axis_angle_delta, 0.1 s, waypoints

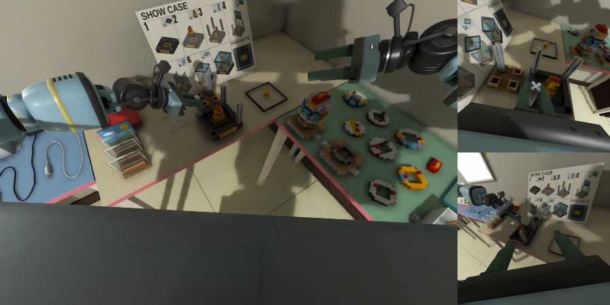R 608 -199 251, 33 85 -41, 93 -36 0, 80. L 625 131 99, 49 -68 -55, -81 -59 0, 15. Base. Head 3 60. Camera 184 3 525, 50 3 -87, 5 -100 0

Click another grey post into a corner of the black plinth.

right position: 0.0 0.0 0.0; rotation: 0.08 0.48 -0.87 0.4
left position: -0.1 0.1 -0.2; rotation: -0.04 -0.71 -0.70 0.7; gripper: 3.4
base: 0.0 0.0 0.0
head: 0.1 -0.1
